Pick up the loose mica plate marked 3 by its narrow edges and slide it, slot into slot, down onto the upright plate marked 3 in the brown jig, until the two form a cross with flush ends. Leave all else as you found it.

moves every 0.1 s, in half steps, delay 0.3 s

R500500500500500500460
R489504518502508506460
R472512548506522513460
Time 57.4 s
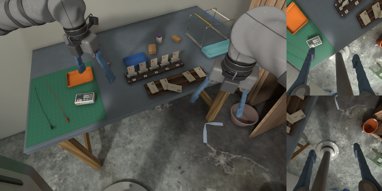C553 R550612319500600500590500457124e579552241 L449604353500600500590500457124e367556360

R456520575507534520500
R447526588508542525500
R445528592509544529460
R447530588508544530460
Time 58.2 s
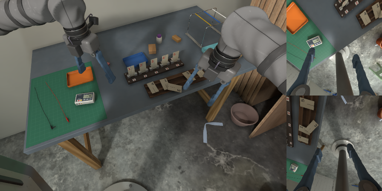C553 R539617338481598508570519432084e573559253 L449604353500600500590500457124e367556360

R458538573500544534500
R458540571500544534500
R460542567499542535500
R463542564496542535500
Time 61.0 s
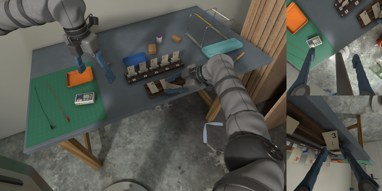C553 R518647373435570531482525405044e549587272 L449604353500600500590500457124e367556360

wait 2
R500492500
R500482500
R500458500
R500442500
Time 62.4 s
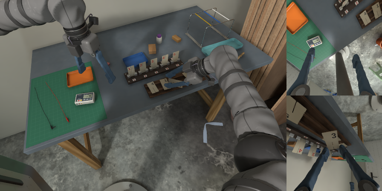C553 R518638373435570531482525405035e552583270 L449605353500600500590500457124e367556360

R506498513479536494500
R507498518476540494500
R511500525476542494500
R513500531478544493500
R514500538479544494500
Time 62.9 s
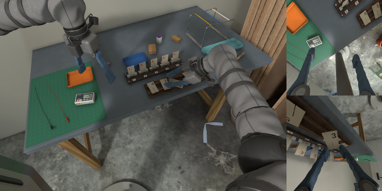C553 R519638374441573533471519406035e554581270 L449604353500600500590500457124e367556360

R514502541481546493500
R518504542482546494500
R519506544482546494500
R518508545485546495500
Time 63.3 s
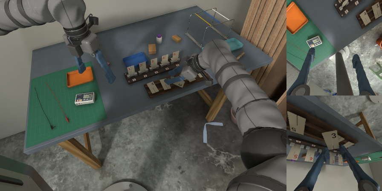C553 R521638378450579536453510412035e553577272 L449604353500600500590500457124e367556360

R519508547485548495500
R519512544488548495500
R518512542488548495500
R517516538489548496500
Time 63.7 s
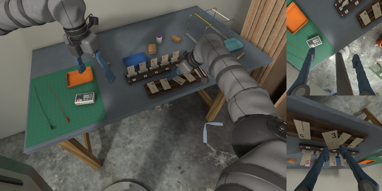C553 R524639385462584539431502428035e546573278 L449605353500600500590500457124e367556360

R514520535489548496500e452486531
R511528528492544497500e454488526
R508532522495538497500e454480526
R506534516497528497500e462486520
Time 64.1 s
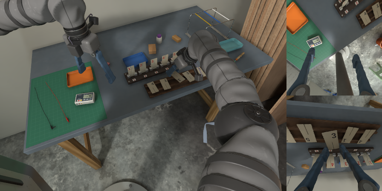C553 R526641391472587541417499445035e541571282 L449604353500600500590500457124e367556360

R506532510
R507526505
R503520500500502500510
R501512502500500500509
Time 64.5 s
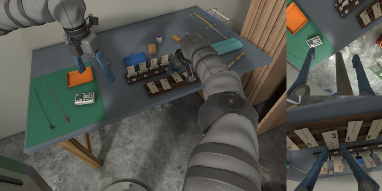C553 R527646395482589542407499464035e534569286 L449604353500600500590500457124e367556360

R500506500
hold
hold
hold
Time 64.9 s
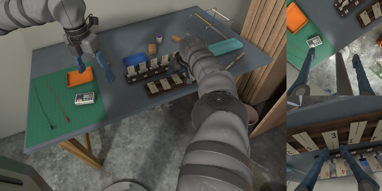C553 R528649395484589543406499467035e531570287 L449604353500600500590500457124e367556360

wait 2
R500476500 L500500500500500500460
R502450499499498498500e521452497 L500500500500500500460
R507414486499488493500e546416489 L500500500500500500460
R512394468500476487500e566394475
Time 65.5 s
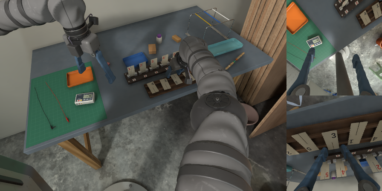C553 R528649395484589543406499467044e531570287 L449605353500600500590500457124e367556360

R521390439498468483500 L500500500500500500460
R530398413497464481500 L500500500500500500460
R536414392496464483500 L500500500500500500460
R540428378497466484500
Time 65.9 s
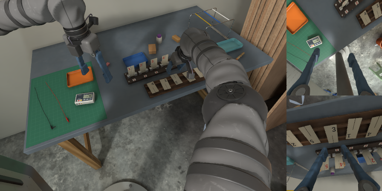C553 R528639394485589542407502463044e537561286 L449605353500600500590500457084e367556360

R542440371497468487500
R544450367497470487500 L507502502501498502500
R544458364495470488500e582440393 L543508516508492503500
R545464363495472488500e575448391 L584518533515484505500
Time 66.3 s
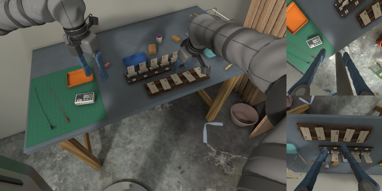C553 R534624378487591539417511445044e557541271 L449605353500600499590500457044e367556360

R547470362496472490500e568456386 L619526546521478506500
R547474362496472490500e564466381 L635530552525474508500
R547478362496472490500 L639534554528472505500
R547480362495472488500 L639538554531472505500e656486506
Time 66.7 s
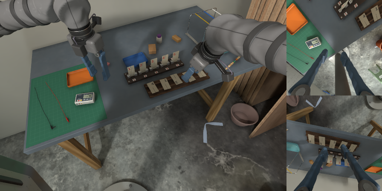C553 R540618360488592536426516434044e566534258 L453606355499600502592502460044e373556362

R549484360495472488500 L639542554532470504500e655484496
R546486360495472488500 L639546554534470502500e656474484
R549488360495470488500 L638548553535468501500e657474473
R549492360495468488500 L636554554538468499500e657476462
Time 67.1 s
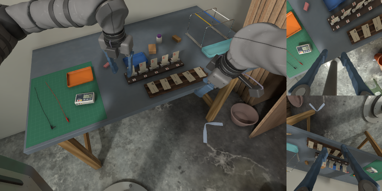C553 R548614336488594533439520423044e577528235 L477612363493598516597511476044e402554365

R549494360495464488500 L632558552540468497500e660480449
R545496366495460485500 L629564552541468496500e659494437
R538498385495456485500 L625568550543468495500e659510424
R530500413494454484500 L618572548544468493500e657528409
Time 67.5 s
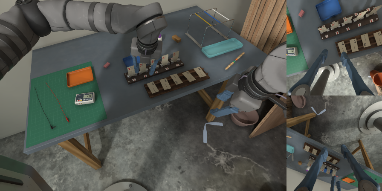C553 R554612317489595531451522416044e582528219 L495618370488595530599515493044e420551362

R520502446495466488500 L610576545546468492500e649550398
R511502472 L602578542546470489500
R505500488497492497500 L588574535543474489500
R502500496 L570566526538480489500
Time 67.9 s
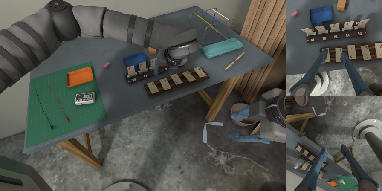C553 R561611298491596526475523406044e584532200 L517630379481586548598513516044e451554347

L546546516528486492500
hold
hold
hold
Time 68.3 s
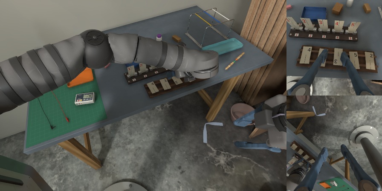C553 R562611295491597524481522404044e584533199 L530641384476575562595504532044e468567329

hold
hold
L500514503
L498528504
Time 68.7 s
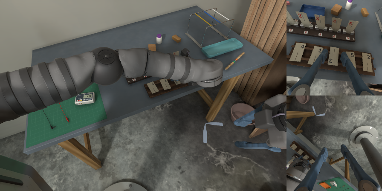C553 R562611295491597524481522404044e584533199 L532643385476572565594500534044e470569326

L498532504
L498528504
hold
hold
